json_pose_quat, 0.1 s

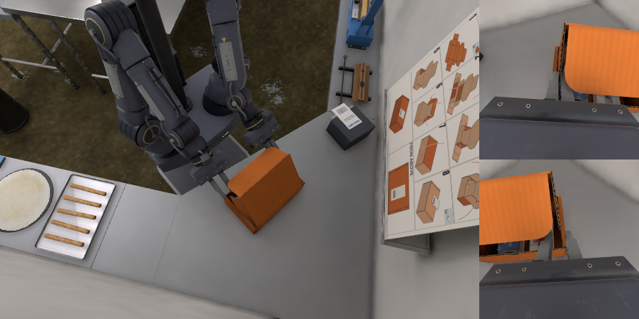R 418 -125 128, 78 0 -63, -1 -100 -1, 22. L 437 78 127, 82 2 -57, 3 -100 1, 2. Base. Camera 649 -256 948, -32 26 -91, 66 75 -2
{"right": {"position": [0.418, -0.125, 0.128], "rotation": [0.001, -0.902, 0.006, -0.431], "gripper": 0.022}, "left": {"position": [0.437, 0.078, 0.127], "rotation": [0.003, -0.885, -0.013, -0.466], "gripper": 0.002}, "base": [0.000, 0.000, 0.000]}

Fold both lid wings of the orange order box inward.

{"right": {"position": [0.415, -0.168, 0.139], "rotation": [0.000, -0.925, -0.004, -0.381]}, "left": {"position": [0.437, 0.077, 0.126], "rotation": [0.002, -0.886, -0.012, -0.463], "gripper": 0.000}}
